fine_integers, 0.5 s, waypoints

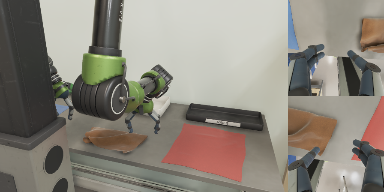R 321 -185 88, 17 -1 -99, 30 -95 6, 85, tips 0 -52 146, 12 50 147, -12 50 147. L 303 186 101, 0 0 -100, -1 -100 0, 59, tips 0 39 146, 12 -38 147, -12 -37 147. Base. Camera -478 -460 566, 88 30 -37, 32 -95 0
32096,-18461,8751,30607,4745,2522,8478,0,-5168,14588,1151,5019,14654,-1152,5021,14684,30313,18585,10126,31367,-122,18,5878,0,3856,14580,1151,-3753,14659,-1151,-3711,14703,0,0,0

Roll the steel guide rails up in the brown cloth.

32144,-18379,8689,30641,4630,2579,8542,0,-5197,14585,1151,5059,14652,-1151,5060,14682,30963,15110,9626,31409,-116,133,5200,0,3512,14582,1152,-3348,14658,-1151,-3407,14703,-31,36,1
